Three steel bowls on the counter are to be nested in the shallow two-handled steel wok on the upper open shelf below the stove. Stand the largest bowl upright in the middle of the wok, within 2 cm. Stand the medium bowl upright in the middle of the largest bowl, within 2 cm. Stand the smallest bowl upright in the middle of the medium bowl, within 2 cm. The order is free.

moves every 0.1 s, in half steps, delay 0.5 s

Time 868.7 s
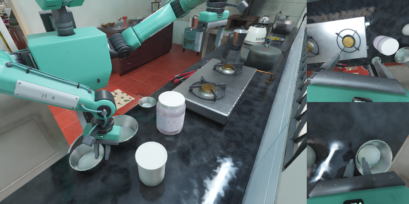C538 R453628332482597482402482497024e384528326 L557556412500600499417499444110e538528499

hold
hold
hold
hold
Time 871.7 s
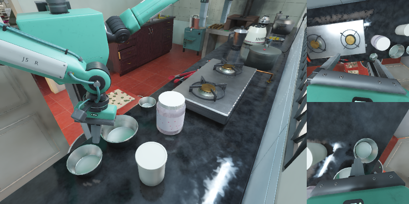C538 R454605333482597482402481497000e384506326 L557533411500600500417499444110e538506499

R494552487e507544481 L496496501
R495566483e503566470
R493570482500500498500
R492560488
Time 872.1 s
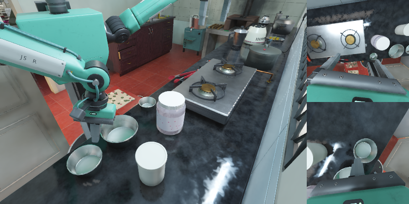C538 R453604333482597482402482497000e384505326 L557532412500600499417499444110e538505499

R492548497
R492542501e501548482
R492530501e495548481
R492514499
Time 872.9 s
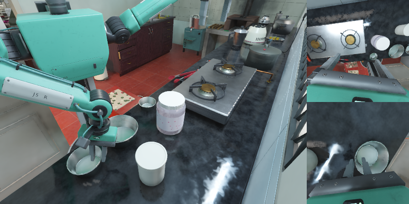C538 R452626329483597482402482497025e385522319 L557532412500600499417499444110e538505499

hold
hold
R498500502
hold
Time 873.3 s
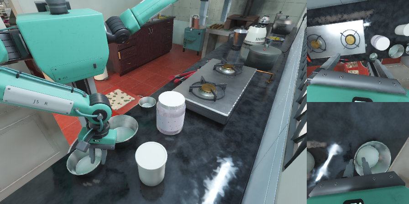C538 R451628328483597482402482498025e384525318 L557532411500600499417499444110e538505499

hold
R499474504
R501446508
R507416518500498500500
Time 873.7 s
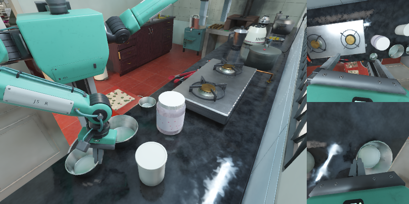C538 R451628328483597482402482498002e384525318 L557532412500600499417499444110e538505499

R513404529500496500500e500448520
R528408546500496500500
R542426562500496500500
R553456579500496500500
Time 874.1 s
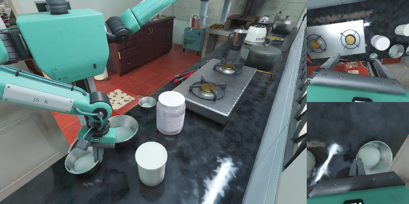C538 R452625329483597482402482497002e384525318 L557532411500600499417499444110e538505499

R560482586500496500500
R559508590500496500500e582510543
R556520585500496500500e581516545
R546524571e568520539
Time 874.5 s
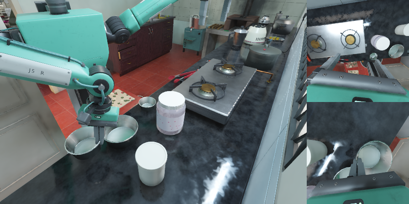C538 R456607336483597482402482495002e384515322 L557532412500600499417499444110e538505499

R533520553502498498500e550520527
R517512527
hold
hold
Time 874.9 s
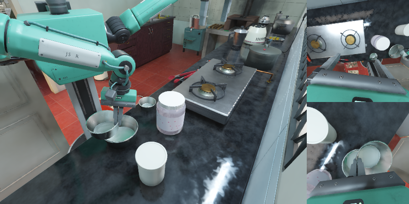C538 R469605353484597481402482492002e398513329 L557532411500600499417499444110e538505498

R496498499
R498502502
R500516502500500502500
R502534500502500502500
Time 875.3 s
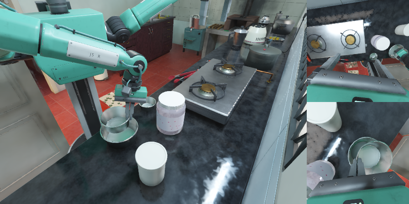C538 R476609362484597482402482491002e408516335 L557532412500600499417499444110e538505498

R502550500504500503500
R500556502
R500550502
R498540502
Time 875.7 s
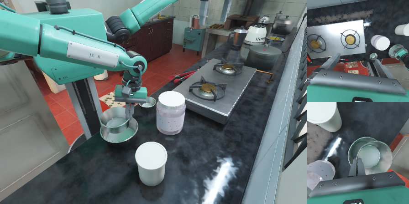C538 R476609362484597482402482491002e408517335 L557532412500600499417499444110e538505499

R498532502e510520502
R498524500500498498510e509514504
R496514499500500500507
R492504501500500500500
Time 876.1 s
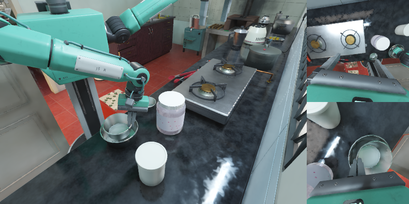C538 R477620362483597483402481491002e411523335 L557532411500600499417499444110e538505498

hold
hold
R496500499
hold
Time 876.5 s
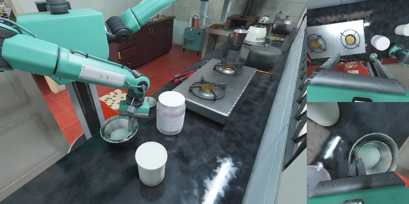C538 R477626362483597483402482490012e413527335 L557532412500600499417499444110e538505499

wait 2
R500478502
R502456502
R504434511500500498500
R504430523501500494505
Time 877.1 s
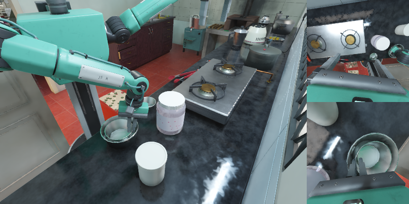C538 R476627362483597483402481490008e413528335 L557532412500600499417499444110e538505498

R503456553500500486500e500468514
R502492582502498478504e511478520
R503514598501498474500
R503514598501498470507
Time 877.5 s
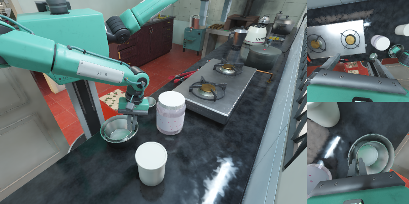C538 R477621363483597483402481490008e412526335 L557532411500600499417499444110e538505498

R503512598503498470500
R502510594503500472500
R500508579502500478500e528492535
R500506559503500484500e523494531
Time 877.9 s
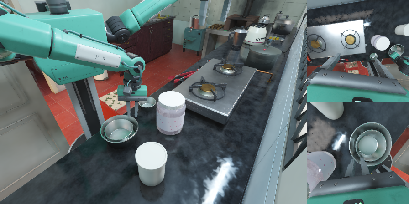C538 R478615375495599484401493489018e412519337 L557532412500600499417499444110e537505499

R498502532e512500514
L496498499
hold
hold
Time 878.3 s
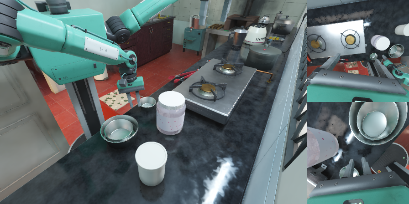C538 R479618395515598485401513489025e417517343 L557532411500600499417499444110e538505498

R498502520498500500500
R501508541
R503516553e534524528
R503522551e532550512
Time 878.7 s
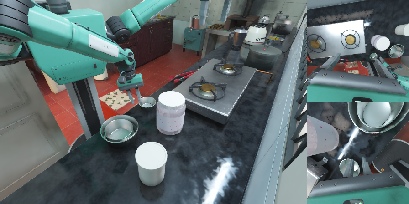C538 R479618400519597486402518489025e420515347 L557532412500600499417499444110e537505498

R502530537e527570497
R503536517e519576487
R503538507e513572486
R502534502e507570483
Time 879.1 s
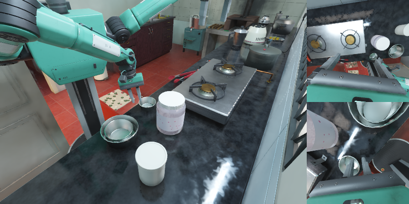C538 R480620405519597485402518489025e422516350 L557532412500600499417499444110e537505498

R502520502e504544491
R500506500498500498500e502518498
hold
R496498501500500500476
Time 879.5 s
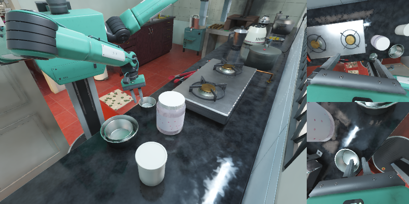C538 R481626412519597485402518489025e428528351 L557532411500600499417499444110e537505498

Re500514498
R498500500e499522494
Re499518494
hold
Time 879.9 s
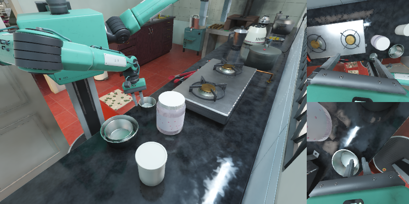C538 R482630412520597484402518489025e428537349 L557532412500600499417499444110e538505498

hold
hold
hold
R489484484
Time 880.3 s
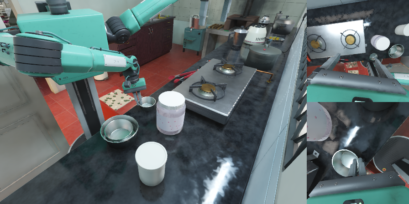C538 R482630412520597484402518489006e428539348 L557532411500600499417499444110e537505498

R480468466
R469448448
R461436436
R458432428
R458434426e424454446
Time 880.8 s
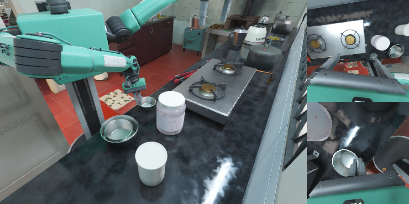C538 R482630412520597485402518489006e428539347 L557532412500600499417499444110e538505498

R457440421e420456449
R456448419500502500500e415466450
R452466414
R451484410
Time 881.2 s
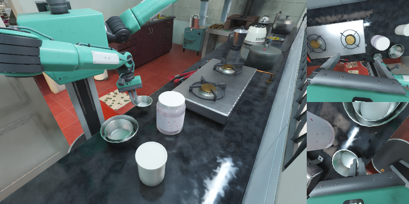C538 R476621402520597485402518489006e419533338 L557532411500600499417499444110e538505498

R452504406
R453518410498502500500e420512461
R460524428
R471520448
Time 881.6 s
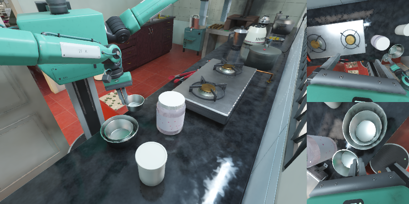C538 R468609386520597485402519489006e402524327 L557532412500600499417499444110e538505498

R485510473
R494502491
hold
hold
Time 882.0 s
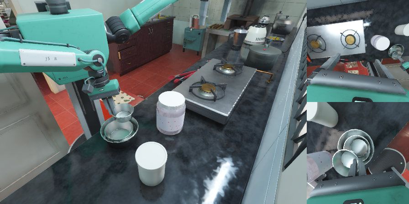C538 R458609367520597485402519490006e382525317 L557532411500600499417499444110e538505498

R503522505500500502500 L478514488493502495494e512522502
R507548505499500504500 L460534473484502487485e516536511
R507562505499500504500 L446554460477504482500
R503560505 L435562452471506479490
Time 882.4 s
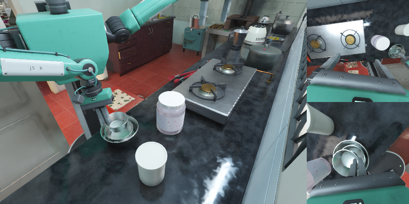C538 R454612360520597484402519490006e376527314 L557532411500600499417499444110e538505499

R497550504 L426566448469508478500
R498534502500500500510e512522500 L428564449469508480495
R500516500500500500506e508508501 L439554455475506483500
R502506500e504500501 L453542465480504486500
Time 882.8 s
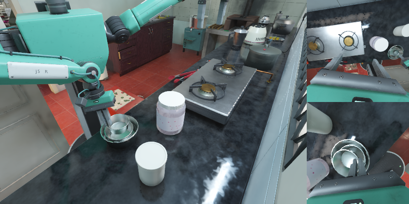C538 R455617361518597484402517490006e379530315 L553536409504600494417500444095e539509500

L471522481
L487506494496502499500
hold
hold
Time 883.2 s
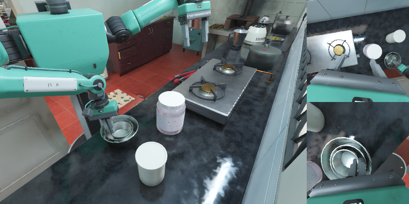C538 R456627361517597484402516490008e383536315 L540549398518595473415502448080e541516503

R498498502
hold
hold
hold
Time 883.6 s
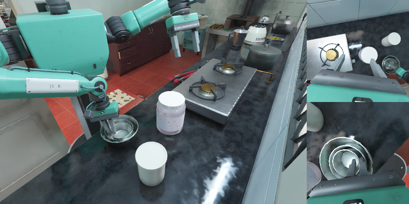C538 R457628361517597484402516490012e384536315 L534555394523591465414502449080e542517503

L496498501
L493496503
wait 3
R496472499 L482516487493502493494
R492442499 L466534472484504487485
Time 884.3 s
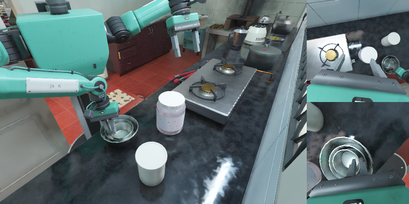C538 R457628362517597484402516490012e384536315 L534555394522591465414502450080e542517503

R486412498 L446552460477506484500
R481400495500500500512e459442501 L431558453474508485490
R475392483e445436500 L424564448474512487500
R468392476500500500526e433442500 L420566447473512491490
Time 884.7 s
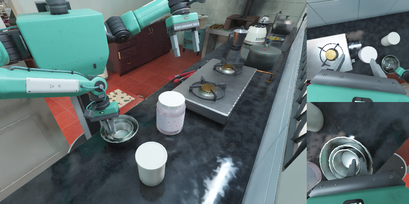C538 R457628362517597484402516490012e384536315 L534555394522591465414502450080e542517503

R464394471e427450501 L420568449474512495500
R464396473502500500522e426456503 L419568451478512498490
R464394473e428458505 L419566451480514500500
R464394471500500500522e432462508 L417568451481514503489
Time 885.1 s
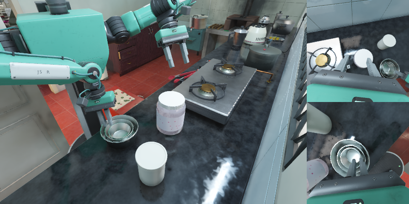C538 R455613361517597483402516490019e378527315 L524565386530582451412504452055e543517499

R464394471e433466510 L419572455479516504500
R464396473500500500522e439472512 L424574458479518506500
R466396474e443474512 L431578463476522508500
R466398476500500500503e449478513 L440580469474524510500
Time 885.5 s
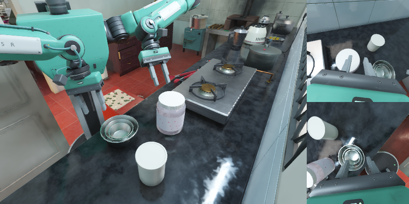C538 R448591356517597484402516490065e363516316 L509579375529571436409500459035e546518484

R471412481e459482513 L459570480476520510500
R477432484e472486511 L475552492481516507497
R487460492 L488526498487510502500
L498508500496504501500
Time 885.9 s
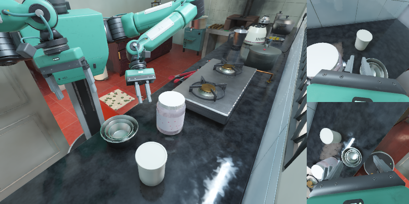C538 R441569350518597484402516490107e348508318 L492594366519562423405492470024e548527463

hold
hold
hold
hold
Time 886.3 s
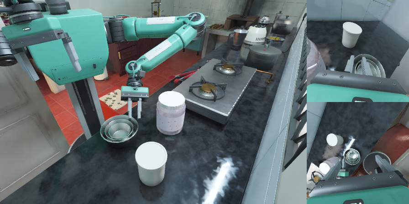C538 R435551345518597484402516490110e339504321 L483609361503549413402483486021e550547459

hold
hold
hold
L499500504
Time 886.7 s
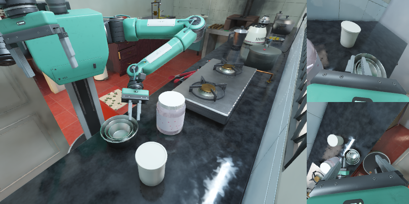C538 R435549344517597484402516490110e338503321 L483610360502547412402482488021e551549460

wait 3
L511516498
L519534495500502500495
L515542497
L504538499e500522490
L496532499e498520487
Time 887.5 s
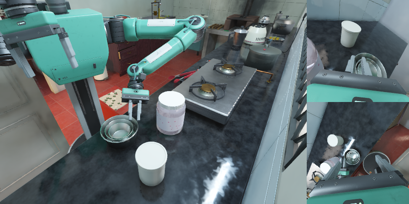C538 R435549345517597484402516490110e339503321 L483610361502547412402482488021e551549460

L492524499
L494512501
hold
hold
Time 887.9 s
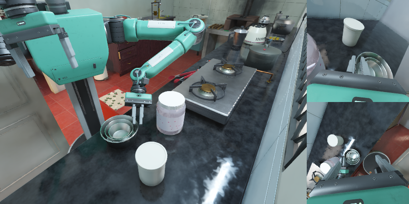C538 R435549345517597484402516490110e339503321 L486616360501548412402482489016e551553462

L498498502500500500484
hold
hold
hold
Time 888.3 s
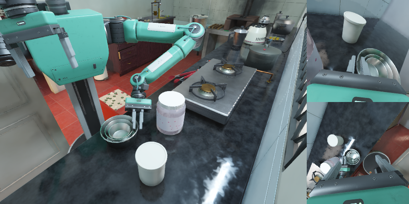C538 R435549344517597484402516490110e339504321 L485622360501548412402482489016e551557460

hold
hold
L495482505
L492464511
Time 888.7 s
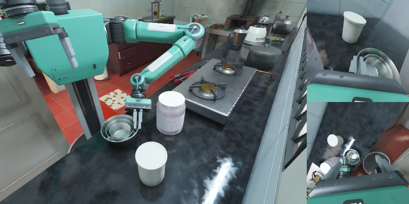C538 R435549345517597484402516490110e339504321 L485621360501548412402482489007e551557460

R497498504 L491450529498504500500
L496448548496508499500e507470562
L503462565494512501500e506484592
L514480572492516501500e500510624
L524496571494520501500e494522647
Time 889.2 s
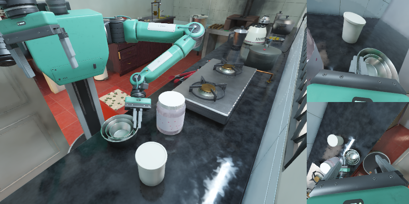C538 R435550344517597484402516490110e339504321 L485620360501548412402482489007e551556460

L529500568494522501500
L527500556494520501500
L521500542496516501500e475512593
L510500522498510502500
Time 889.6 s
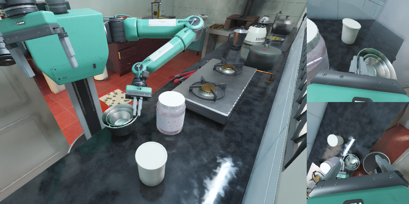C538 R434549345518597484402516490110e338503321 L485611370495546411402482496007e552551472

L503498509
hold
hold
hold
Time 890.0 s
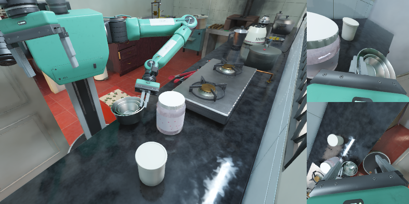C538 R435549345517597484402516490110e338503321 L491612383482542411402483511007e550554501

hold
L496498499500500502500
hold
hold
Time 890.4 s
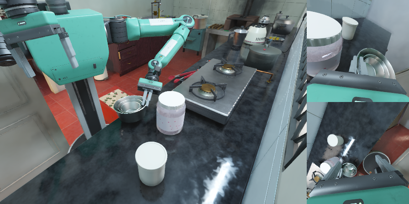C538 R435549345517597484402516490110e339504321 L492612385479541411403483514007e548555508

hold
L496496501
Le497514506
Le494526511
Le494526513
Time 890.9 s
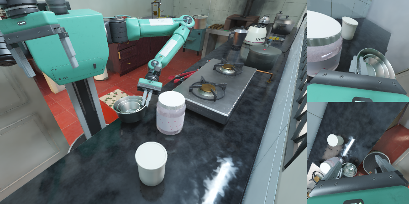C538 R435549345517597484402516490110e339503321 L492612385479541411403482514007e548556508

Le494522511
Le494524511
Le494524511
Le492526509
Le492526509
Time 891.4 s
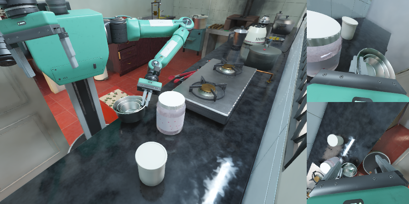C538 R435549345517597484402516490110e339504321 L491612385479541411403482514007e547558509

Le493524507
Le493522507
L498496500e493522505
Le493524507
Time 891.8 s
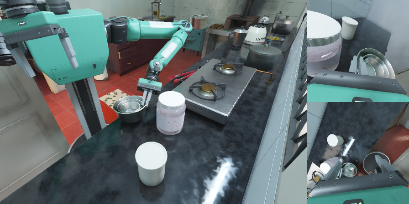C538 R435549345517597484402516490110e339503321 L491612385479541411403482514007e546563512

Le491526506
Le490526508
Le490528508
Le490528508
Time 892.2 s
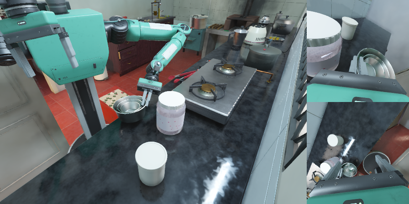C538 R435549345517597484402516490110e339503321 L491612385479541411403482514007e545568514

Le488530508
Le486532508
Le486534508
Le484536507
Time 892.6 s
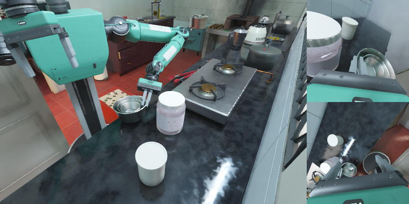C538 R435549345517597484402516490110e339503321 L491612385479542411403482514007e543573516

Le482540509
Le478544508
Le476548508
Le472552507
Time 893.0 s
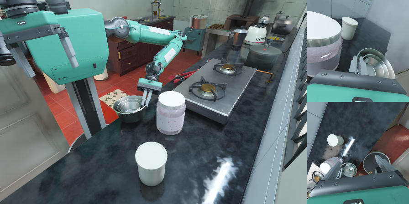C538 R435549345517597484402516490110e339503321 L491612385479542411403482514007e540579518

Le468558507
L498496500498498502500e462564506
Le455570502
Le461558501
